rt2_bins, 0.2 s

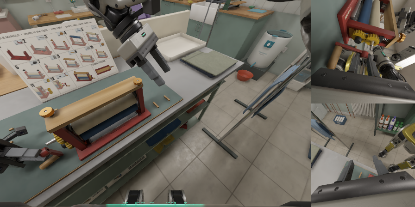R 387 -21 1119, -19 -62 -76, -95 30 0, 56. L 209 331 973, -2 -100 -1, 2 -1 100, 23. Base. Head 0 50. Camera 117 0 1311, 64 0 -77, 0 -100 0

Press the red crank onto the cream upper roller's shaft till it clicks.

0 128 128 128 128 128 128 125 127 133 132 120 141 117 255 128 128 128 128 128
